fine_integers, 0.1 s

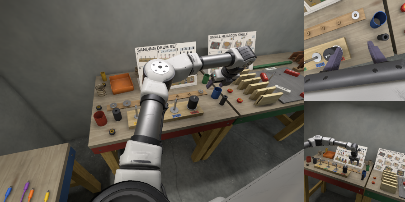R 621 -567 176, 36 -10 -93, -27 -96 0, 65. Base. Head -24 46. Camera 244 -32 628, 64 -28 -71, -40 -92 0
62067,-56694,17570,30066,-4074,5895,6452,0,0,0,-4124,7965

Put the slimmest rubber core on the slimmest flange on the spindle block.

60998,-62627,16444,29735,-4952,5940,6452,-1,2,0,-4124,7965
